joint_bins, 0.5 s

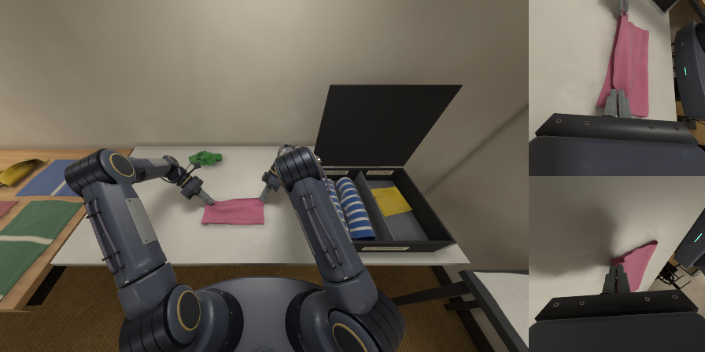R joints -32 72 -44 68 53 86 80, 494 10 31, -43 47 -77, -89 -7 45, 2. L joints 20 51 -3 75 18 80 -102, 476 238 31, -29 -67 -68, -89 -7 45, 2. Torso joints 494. Base. Head 0 49. Camera 52 2 685, 66 0 -75, 0 -100 0

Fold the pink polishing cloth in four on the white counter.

125 121 129 147 137 116 132 32 125 140 129 104 120 146 124 30 128 128 128 128 128 128
